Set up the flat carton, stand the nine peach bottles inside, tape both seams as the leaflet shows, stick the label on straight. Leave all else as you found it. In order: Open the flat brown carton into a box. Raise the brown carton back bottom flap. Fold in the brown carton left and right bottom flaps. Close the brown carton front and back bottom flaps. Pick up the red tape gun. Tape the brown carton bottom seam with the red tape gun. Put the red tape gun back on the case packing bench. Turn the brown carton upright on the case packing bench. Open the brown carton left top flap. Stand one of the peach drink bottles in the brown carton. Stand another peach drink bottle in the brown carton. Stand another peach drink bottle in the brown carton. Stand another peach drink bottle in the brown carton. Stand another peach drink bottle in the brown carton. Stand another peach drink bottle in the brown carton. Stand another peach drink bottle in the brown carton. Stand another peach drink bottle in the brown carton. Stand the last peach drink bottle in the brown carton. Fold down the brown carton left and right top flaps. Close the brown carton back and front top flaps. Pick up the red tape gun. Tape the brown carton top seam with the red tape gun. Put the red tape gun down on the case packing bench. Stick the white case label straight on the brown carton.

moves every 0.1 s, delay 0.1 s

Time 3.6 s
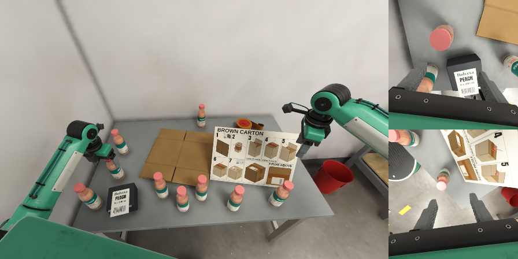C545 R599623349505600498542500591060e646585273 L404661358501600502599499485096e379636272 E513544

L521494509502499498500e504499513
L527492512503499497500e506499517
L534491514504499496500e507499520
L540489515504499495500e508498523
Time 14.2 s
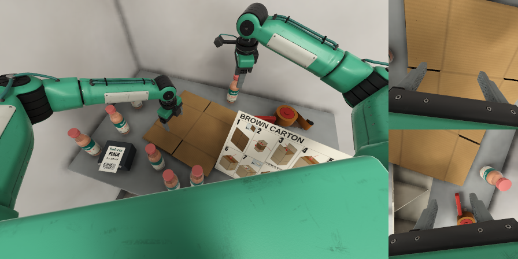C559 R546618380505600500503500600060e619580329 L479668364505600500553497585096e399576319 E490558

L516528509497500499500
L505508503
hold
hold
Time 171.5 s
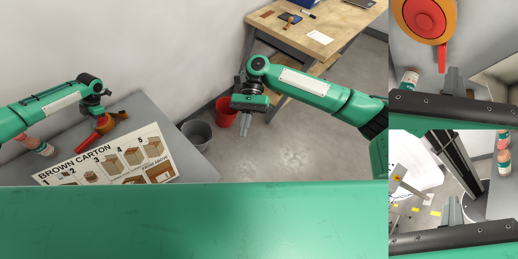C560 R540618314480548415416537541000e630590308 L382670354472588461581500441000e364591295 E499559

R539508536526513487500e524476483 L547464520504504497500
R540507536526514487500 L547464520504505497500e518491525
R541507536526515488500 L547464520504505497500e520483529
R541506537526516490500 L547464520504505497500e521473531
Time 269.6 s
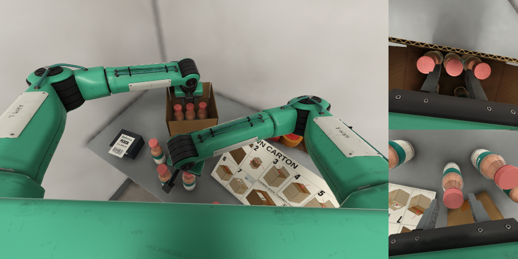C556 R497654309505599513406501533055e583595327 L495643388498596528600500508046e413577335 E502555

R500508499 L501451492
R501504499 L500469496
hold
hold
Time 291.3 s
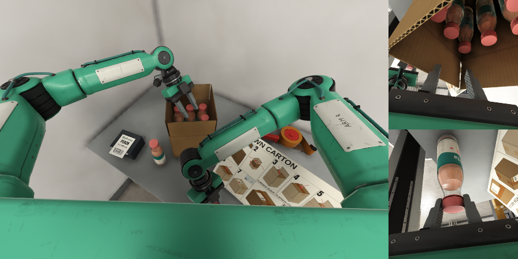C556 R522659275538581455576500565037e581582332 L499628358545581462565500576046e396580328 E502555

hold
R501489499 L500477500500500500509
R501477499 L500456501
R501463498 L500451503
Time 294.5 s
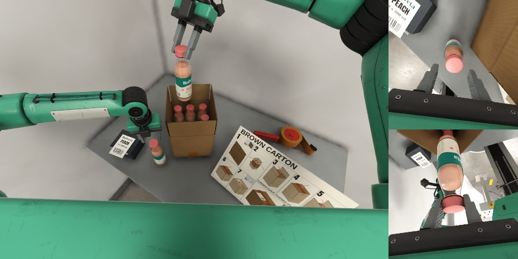C556 R491572367463581454577500437037e585533331 L457648340500600500598500518055e371576311 E502555

R490543507e487524507
R493544499e491524506
R493541497
R492542497
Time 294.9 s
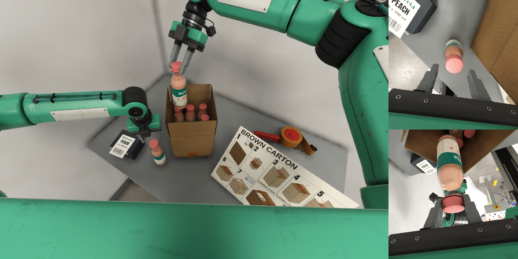C556 R487590370462581455576500435037e580542334 L458648340500600500598500518055e371576311 E502555

R492542497
R496525497 L501499499
R500507498
hold
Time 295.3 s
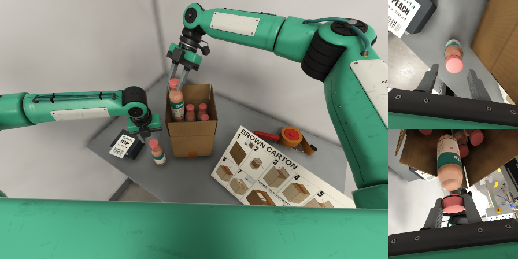C556 R484605370462581455576500435037e577551335 L458648339500600500598500518055e371576311 E502555

hold
hold
hold
R502520496500501500500e499510501
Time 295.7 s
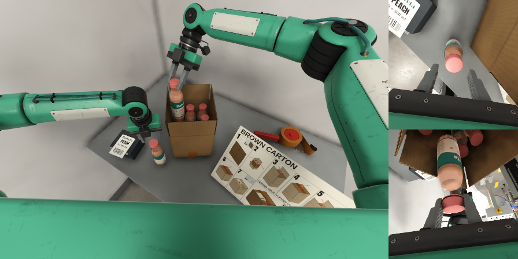C556 R484605370462581455576500435037e577551336 L458648340500600500598500518055e371576311 E502555

R503542494500502500500e502519500
R503552495e497529501
R502551498e493529500
R500551498
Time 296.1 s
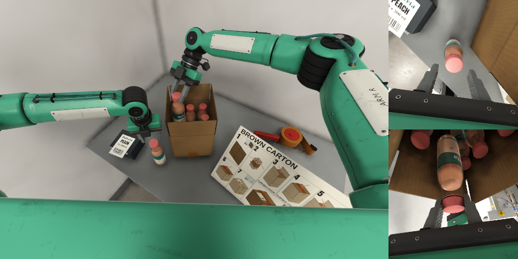C556 R484623369461581455575500434037e578558336 L458648340500600500598500518055e371576311 E502555

R500551498
R500551498
R498546499e482528498
R496534498
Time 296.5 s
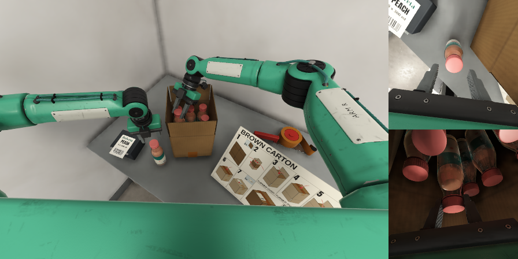C556 R484647368461581455575500434037e574573335 L458649340500600500598500518055e371576311 E502555

R494521498
R495511498
R498506498
R498504498
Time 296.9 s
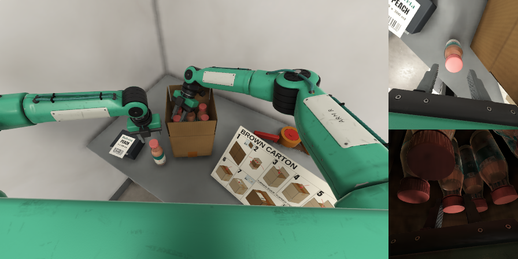C556 R482656369461581456575500434037e569579334 L458648340500600500598500518055e371576312 E502555

hold
R498500498
hold
R499500498500500500510
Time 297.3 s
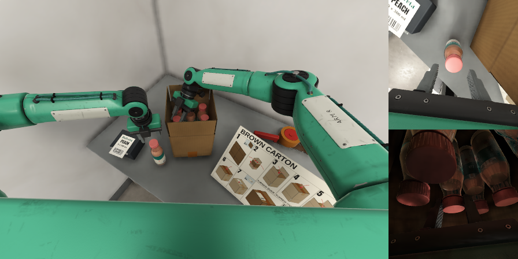C556 R481656369461581456575500434037e568580334 L458648340500600500598500518055e371576312 E502555

R499500498500500500509
hold
hold
R499498498 L500501499
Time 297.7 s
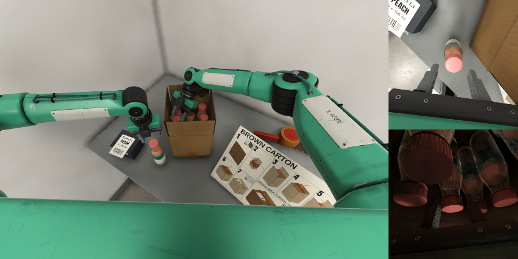C556 R481656369461581456575501434045e568580334 L458648340500600500598500518055e371576312 E502555

R500488498 L499508498
R501474499 L499515496
R505457499e511476504 L500518496
R510448498e516469504 L501518497
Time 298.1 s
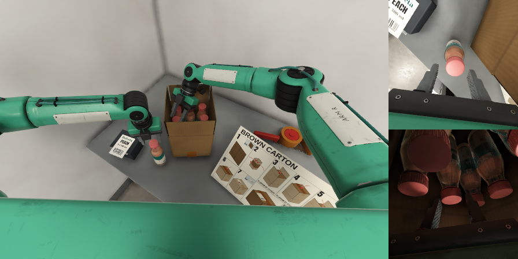C556 R482650368461581456575500434046e570577334 L457653339500600500598500518055e371578310 E502555

R511446499 L501513499
R508451499 L501508499
R504470499 L501503499
R502489499 L501501499
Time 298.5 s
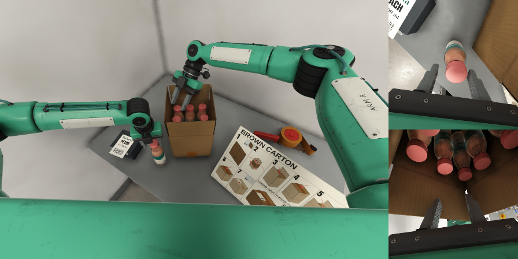C556 R485629369461581456575501434046e578564336 L457659339500600500598500518055e372581311 E502555

hold
hold
L501499499500500500460
L501499499500500500460
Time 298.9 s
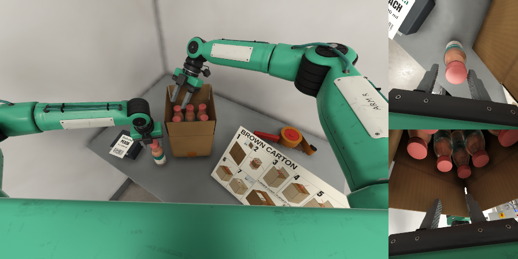C556 R485628369461581456575500434046e578563335 L457659339500600500598500518055e372581311 E502555

L501499499500500500460
L501499499500500500490
L501499499500500500490
L501499499500500500490
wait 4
R502477499500500500509 L501488498
R504455499e504476501 L501475498
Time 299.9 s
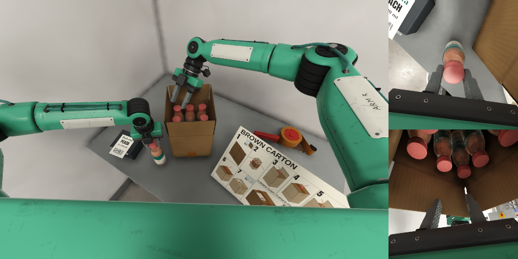C556 R485628369461581456575500434046e578563336 L457659339500600500598500518037e372581311 E502555

R506451498e504472499 L501460499e499492500
R510460498e506479499 L500449499e496478502
R527477505e515490497 L500445499e497470504
R544492511 L501445500e498473503
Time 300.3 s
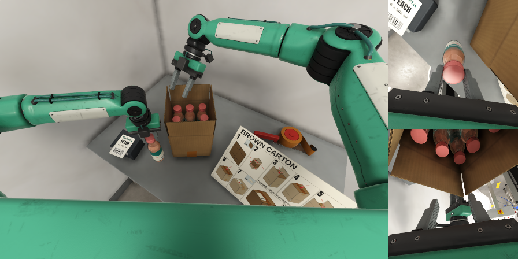C556 R488609369461581456575500434055e582552335 L457644339500600499598500518037e370575311 E502555

R553500514 L502447499501499501500e500477503
R553500514 L502446499501497501500e500475503
R552500513 L501445499500494500500
R551500512 L500446498500491499500
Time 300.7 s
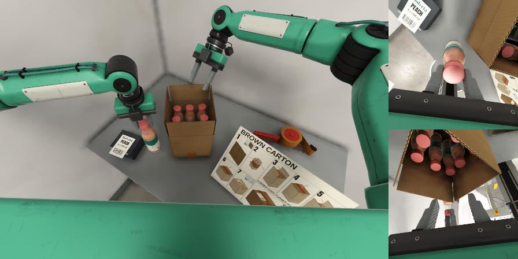C556 R508608375461581456575500434055e594551332 L457620339499600500598501521037e369563311 E502555

R551500513 L500446499501489500500
R548500512e514502495 L500446499501489500500
R530500507e506497497 L501446499500489500500
Re498498501 L502446500500489500500
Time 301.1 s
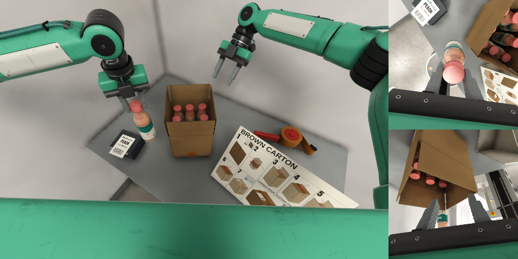C556 R530608381461580456575500434055e604552328 L457596339500600500594500535037e369553312 E502555

L507449505501489500500
R499499498 L515454512501489500500
R501499499 L527468521500489500500e530478521
L537482528500490500500e535473521
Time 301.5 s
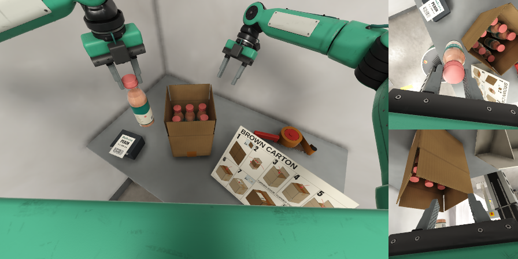C556 R533608381461581456575500434055e605551328 L461575342500600500586500551037e375542316 E502555

L541492532501490500500e540477522
L542496533501489500500e542487523
L541498532501489499500e544494523
L540500532501489499500e544497521
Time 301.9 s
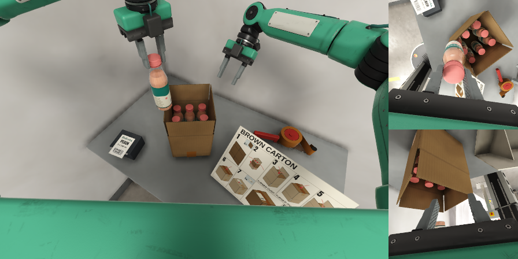C556 R533608381461581456575500434055e605551328 L475570354499600499578501562037e391533325 E502555

L538507530500492500500e543502519
L534516527500495500500e538508516
L522531517e522515511
L508544506
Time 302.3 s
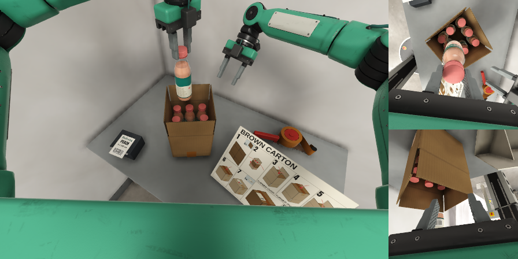C556 R533608381461581456575500434055e605551327 L494573369500600499568501573037e409533333 E502555

L499545500
L497542498
L499542498
L500542499
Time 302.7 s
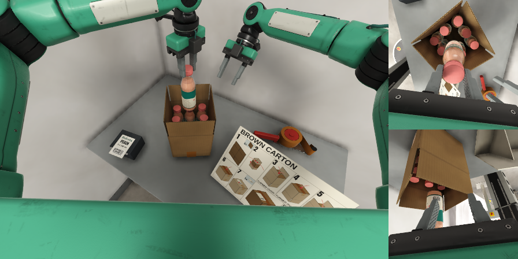C556 R533608381461581456575500434055e605551327 L496593371500600500568500574037e410542335 E502555

L500526499500499500500
hold
hold
hold
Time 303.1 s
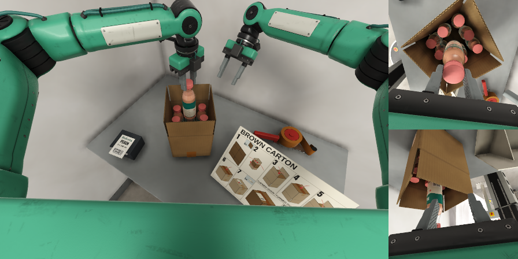C556 R533608381461581456575500434055e605551327 L496605371500600500567500574037e410549336 E502555

hold
hold
R499499499 L499498499
R498499499 Le501498500
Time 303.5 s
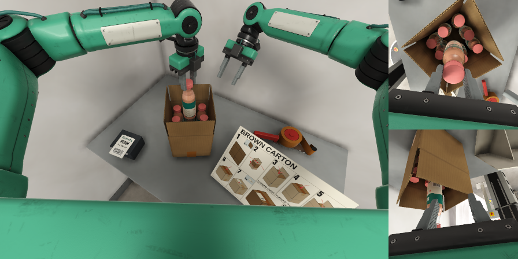C556 R533608381461581456575500434055e605551327 L496605371500600500567500574037e410549336 E502555

hold
L499498498
hold
hold
L497521499
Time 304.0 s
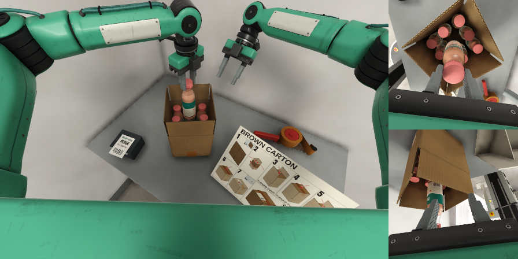C556 R532608381461581456575500434055e604551328 L495604371500600500567500574037e409548336 E502555

L496543500
L497552500e502527502
L498550500e503526501
L500551498e505526501
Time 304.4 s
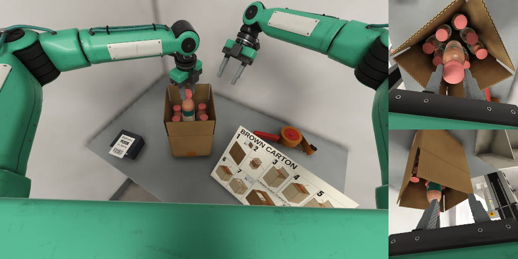C556 R532608382461581456575500434055e605551328 L494620371500600500567500574037e409556336 E502555

L500551498e508528501
L500549499500499500500e508528500
L500546498e507526499
L499535498e506520499
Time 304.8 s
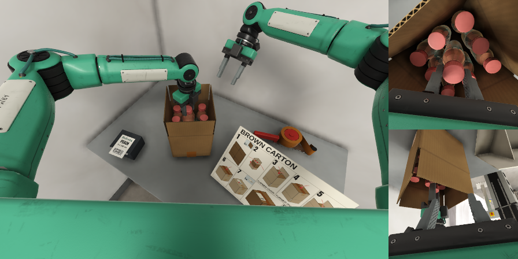C556 R532608381461581456575500434055e604551328 L494644371500600500567500574037e411568336 E502555

L499521499e506512500
L500512499
L500506498
L500501499
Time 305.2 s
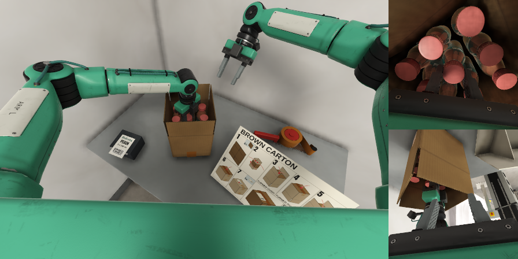C556 R532608381461581456575500434055e605551327 L494656371500600500567500574037e412574335 E502555

L500499499
hold
hold
L500499499500500499510
L500499499500500499509
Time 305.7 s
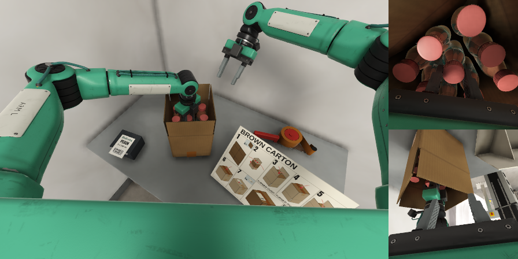C556 R532608381461581456575500434055e604551328 L494657371499600500567500574037e413575335 E502555

L499499498500500500500
hold
L500493499
L500481499
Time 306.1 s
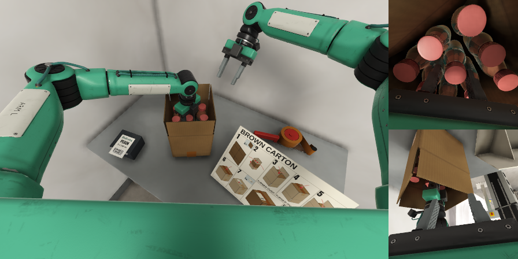C556 R532608382461581456575500434055e604551328 L494657371500600500567500574046e412575336 E502555

L499479499
L499489499
hold
hold
